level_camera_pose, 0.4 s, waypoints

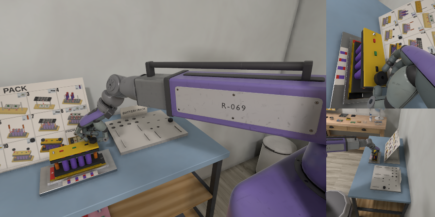R -242 396 570, 2 100 1, -100 2 4, 15, tips 17 24 104, 17 72 105, 7 37 87, -8 31 78, -18 32 70. Base. Camera 1317, 0 42 91, 100 0 0
R440599392502600501400502504015t500500500i500500500m500500500r500500500l500500500 B500500500

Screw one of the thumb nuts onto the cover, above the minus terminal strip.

R439599392500600500440500420015t500499500m500500499r500500499
